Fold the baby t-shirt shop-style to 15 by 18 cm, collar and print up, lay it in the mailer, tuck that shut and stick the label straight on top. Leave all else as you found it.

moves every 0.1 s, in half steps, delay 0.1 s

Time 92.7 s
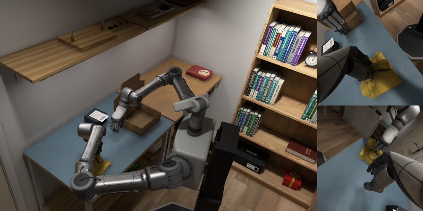C537 R469812592500600500449500414034t514526635i525576636m506576636r488576632e553746660 L440819534485594470457467416000t518452633i525437635m506438635r489443632e447765443

R503496503500502500500 L512522516488500507500t501489495e496498543
R504498501500502500500 L512522516488500507500t501489496
R502496499500502500500 L510520515488500507500t501488496
R502496499500502500500 L511520514490500505500t501488496
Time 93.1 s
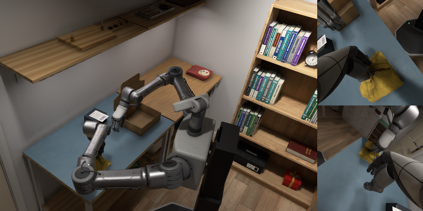C537 R469812593500600500447500415034t514526635i525576636m506576636r488576632e554746661 L442824538481590462459457420000t518453633i525438635m506438635r489443632e447765451

L509518511493500504500t501488496
L508518509494500505500t501488495
L507518511494502505500t501488495
L508518509493502504500t501488495m500506498
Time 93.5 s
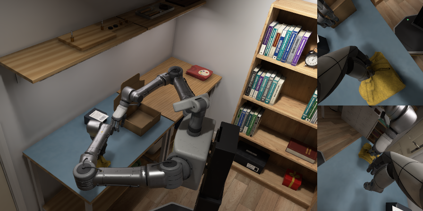C537 R469811593500600500447500415034t514526635i525576636m506576636r488576632e554746661 L443828541478587456460451422000t518452633i525437635m506438635r489443632e447766457

L506518508493500504500t501488495
L505512504t501488495
L502504501499500502500t501488495
Lt501488495i498511496
